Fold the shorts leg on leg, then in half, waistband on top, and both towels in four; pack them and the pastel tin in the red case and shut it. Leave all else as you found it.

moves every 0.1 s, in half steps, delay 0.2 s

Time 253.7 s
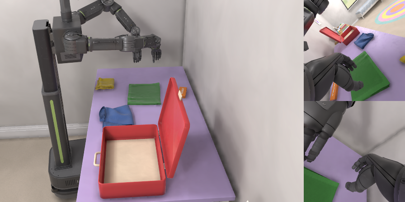C531 R510726771499600496517504598039t512514604i518565605m504566605r489565602l477567592e467665689 L476726772500600496492504600040t513487604i518434605m503434605r490434602l477433592e424639825

R497552497e500558504 L497554499e502558499
R497552497e500558504 L497552497e502558499
R497552497e500558504 L497552499e502558499
R499552498e500558504 L497552499e501556497
R497554499e500560504 L497554499e503560497
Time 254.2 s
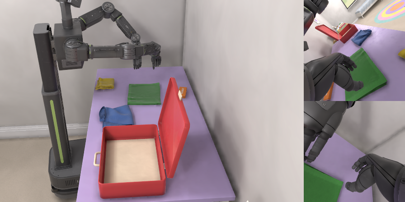C531 R510738771499600496517504599039t512514604i518565605m504566605r489565602l477567592e467677689 L475738772500600496492504600040t513487604i518434605m503434605r490434602l477433592e424651825

R497556499e500564504 L499556498e504562499
R497554497e500560504 L499554498e504560499
R497548497e499556503 L499550498e502556499
R499538496e501548502 L497538499e499548498
R497524499 L497524499
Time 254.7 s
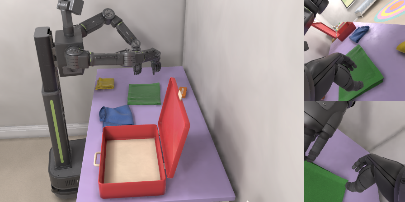C531 R510749771499600496517504599039t512514604i518565605m504566605r489565602l477567592e467688689 L476750772500600496492504600040t513487604i518434605m503434605r490434602l477433592e424662825

hold
hold
R497500497
hold
hold
L499502496
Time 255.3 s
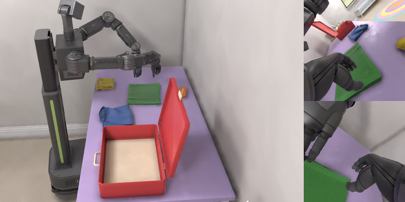C531 R510752771499600496517504599039t512514604i518565605m504566605r489565602l477567592e467692689 L475753772500600496492504600040t513487604i518434605m503434605r490434602l477433592e424665825

R497504499 L497506497
R497510499 L497510499
R497514499500498500500 L496512500
R497514499 L496514500500502500500e502522506
R496514500 L497514499e504524505
R496512500500498500500 L497514499e504524505
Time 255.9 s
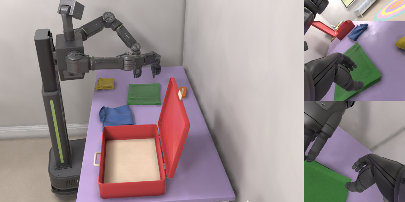C531 R510754771499600496516504599039t512514604i518565605m504566605r489565602l477567592e467693690 L475755772500600496492504600040t513487604i518434605m503434605r490434602l477433592e424667825

R496512500 L497514499e502520506
R497514499500498500500 L496514500e502520506
R497514499 L496514500e502522506
R497514499500498500500 L496514500
R496514500 L497514497500502500500
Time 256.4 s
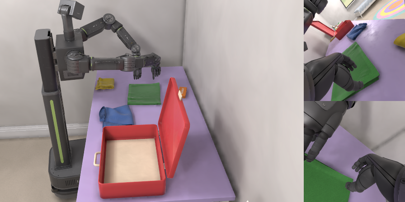C531 R510757771499600496515504599039t512514604i518565605m504566605r489565602l477567592e467695691 L475758772500600496493504600040t513487604i518434605m503434605r490434602l477433592e424671827

R496514500500498500500 L497514497
R496514500 L495514498
R497514499 L496514500e501518504
R497514499500498500500 L497514499e501520504
R497512499 L497514499e501520504
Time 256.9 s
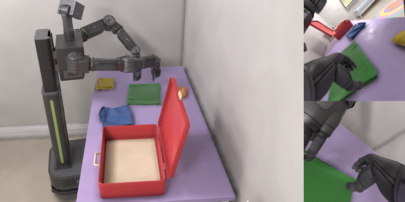C531 R510760771499600496514504599039t512514604i518565605m504566605r489565602l477567592e466698692 L474761772500600496494504600040t513487604i518434605m503434605r490434602l477433592e425673827

R496512500 L497514499500502500500e501522504
R497514497501498497500 L497514499e500520504
R497514497 L496514500e500520504
R497514497500498500500 L496514500e503520501
R496514500500498500500 L497514499e501518502
